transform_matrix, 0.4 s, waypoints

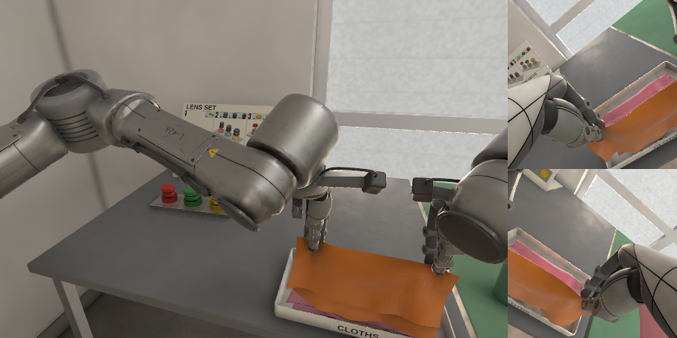R 545 -376 1040, 0 -1 -100, 100 9 0, 0, tips 17 42 134, 26 56 135, 6 55 135, -11 46 62. L 534 -194 1039, 0 -1 -100, -100 -9 0, 0, tips 17 -43 136, 27 -56 136, 6 -56 136, -11 -46 62. Base. Camera 135 -263 1338, 84 36 -40, 39 -92 -2
right matrix: -0.085 0.996 0.000 0.545 0.996 0.085 -0.006 -0.376 -0.006 -0.001 -1.000 1.040; gripper: 0.000; thumb: 0.017 0.042 0.134; index: 0.026 0.056 0.135; middle: 0.006 0.055 0.135; ring: -0.011 0.046 0.062
left matrix: 0.086 -0.996 0.000 0.534 -0.996 -0.086 -0.007 -0.194 0.007 0.000 -1.000 1.039; gripper: 0.000; thumb: 0.017 -0.043 0.136; index: 0.027 -0.056 0.136; middle: 0.006 -0.056 0.136; ring: -0.011 -0.046 0.062
base: 0.000 0.000 0.000

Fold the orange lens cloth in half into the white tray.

right matrix: -0.085 0.996 0.000 0.546 0.996 0.085 -0.005 -0.375 -0.005 0.000 -1.000 1.035; thumb: 0.017 0.049 0.132; index: 0.024 0.051 0.134; middle: 0.007 0.054 0.133; ring: -0.011 0.045 0.063
left matrix: 0.086 -0.996 0.001 0.534 -0.996 -0.086 -0.006 -0.195 0.006 0.000 -1.000 1.035; thumb: 0.019 -0.054 0.132; index: 0.025 -0.050 0.134; middle: 0.006 -0.051 0.134
